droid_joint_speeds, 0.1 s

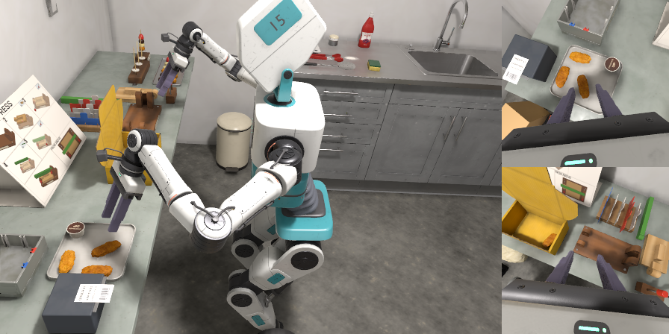R joints 75 57 -38 106 -100 103 22, 518 -300 1050, 47 16 -87, 32 -95 0, 57. L joints 83 57 -66 108 -115 103 76, 524 350 954, 36 24 -90, 55 -83 0, 51. Torso joints 284. Base. Camera 171 1138 1750, -2 -81 -59, -100 -3 8

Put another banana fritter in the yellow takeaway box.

[0.00, 0.00, 0.00, 0.00, 0.00, 0.00, 0.00, 0.55, -0.15, 0.07, -0.03, 0.01, -0.07, -0.16, 0.07, 0.60, 0.000, 0.000, 0.000, 0.00]
